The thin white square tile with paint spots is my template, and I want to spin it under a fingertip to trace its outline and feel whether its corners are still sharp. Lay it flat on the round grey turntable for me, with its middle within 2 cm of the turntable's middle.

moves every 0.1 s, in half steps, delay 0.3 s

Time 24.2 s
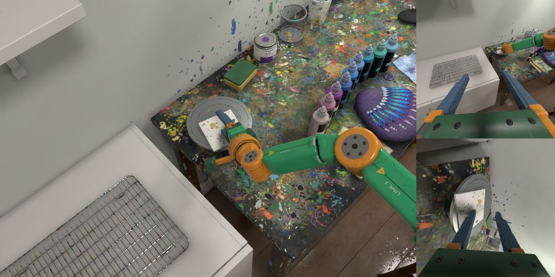C557 R488696387467549581482413545045e551642328 L502638258466547581592496540080e517648177

R496504514
hold
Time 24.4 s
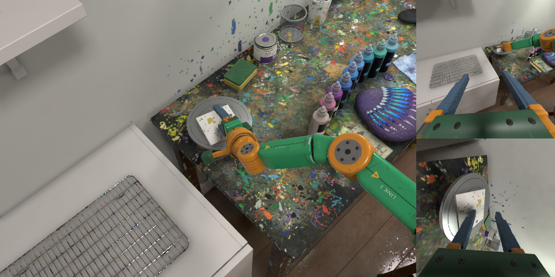C557 R486696391467549581482413546046e548643327 L502638258466547581591496540080e517648177

hold
hold
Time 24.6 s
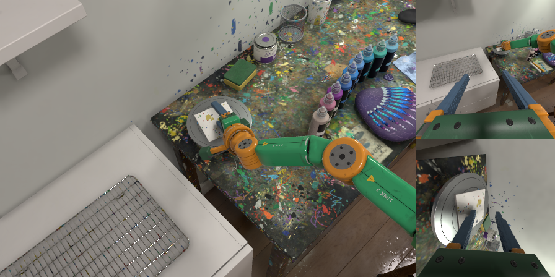C557 R485696393467549581482413546046e547644326 L502638258466547581591496540080e517648177

R504484494502500499503
R509462484500500500519
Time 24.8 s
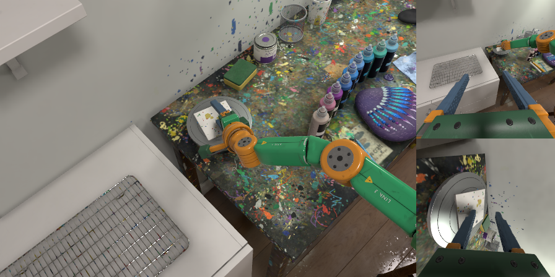C557 R485696394467549581482413545046e546644325 L502638258466548581592496540080e517648177

R518446466
R524438447500500500515
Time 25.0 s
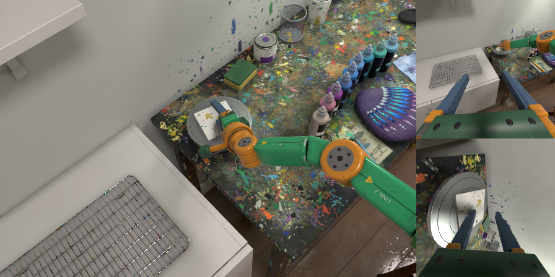C557 R485696394467549581482413545048e546644325 L502638258466548581592496540080e517648177

R528434440
R525440445
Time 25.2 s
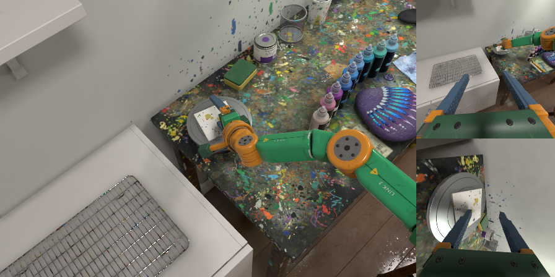C557 R486691392467549581482413546065e549641327 L502638259466548581592496540080e517648177

R516464465
R506486487
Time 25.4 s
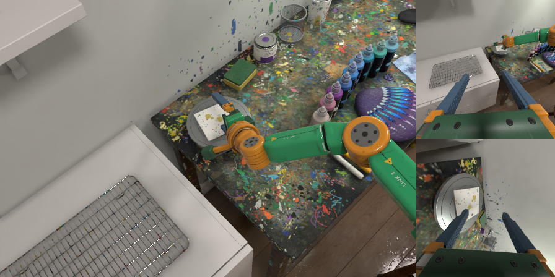C557 R488684386467549581481413545080e555638331 L502638258466548581592496540080e517648177

hold
hold
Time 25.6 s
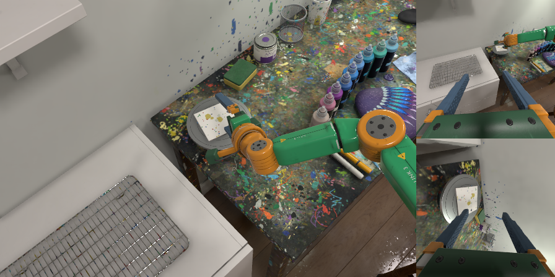C557 R491678380466549581481413545080e560636332 L502638258466548581592496540080e517648177

hold
hold
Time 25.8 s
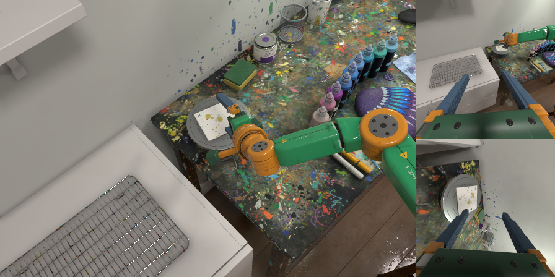C557 R491678380467549581481413545080e560635333 L502638258466548581592496540080e517648177

hold
hold
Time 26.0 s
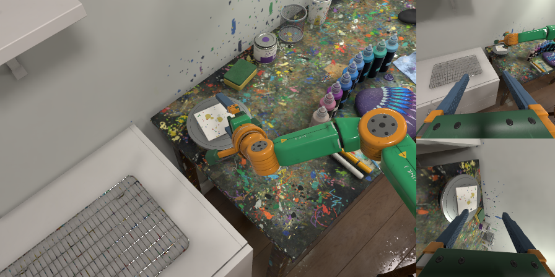C557 R491678380467549581481413545080e560635333 L502638258466548581592496540080e517648177

hold
hold
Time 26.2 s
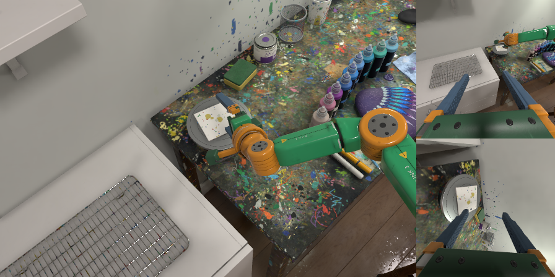C557 R491678380467549581481413545080e560635333 L502638258466548581592496540080e517648177

hold
hold
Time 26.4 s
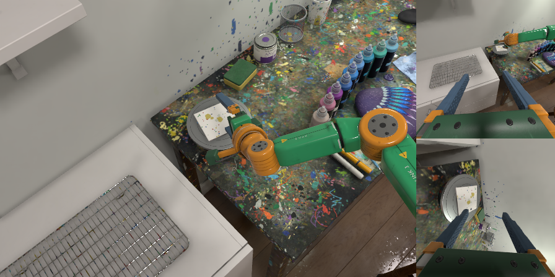C557 R491678380467549581481413545080e560635333 L502638258466548581592496540080e517648177

hold
hold
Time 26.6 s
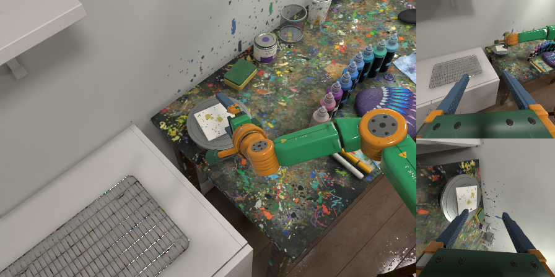C557 R491678380467549581481413545080e560635333 L502638258466548581592496540080e517648177

hold
hold
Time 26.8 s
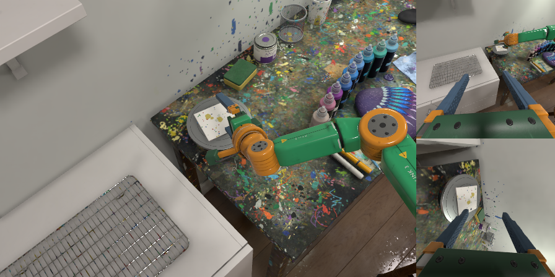C557 R491678380467549581481413545080e560635333 L502638258466548581592496540080e517648177

done
